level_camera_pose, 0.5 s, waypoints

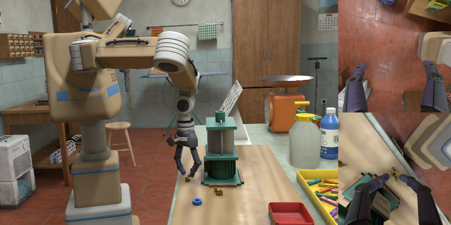R 42 422 1097, 0 100 0, -70 0 72, 22, tips 0 -20 146, 0 18 147. L -270 239 2062, 0 100 0, 15 0 -99, 126, tips 0 75 146, 0 -74 147. Base. Camera 470, -1 19 98, 100 5 0
R510606524500600500430500572022t500500500i500500500 L432560765500600500515500401126t500500500i500500500 B500500500

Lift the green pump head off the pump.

R510572524500600500430500572026t500499500i500503500
